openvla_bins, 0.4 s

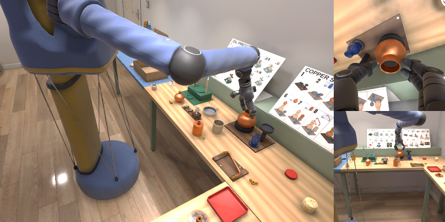R 471 0 1094, 34 76 55, -2 -58 81, 62, tips 0 -43 176, 15 41 178, -15 41 178. Base. Camera 765, 4 -80 -59

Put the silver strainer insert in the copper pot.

93 75 129 130 111 117 55 128 142 128 128 114 128 128 113 128 128 128 128
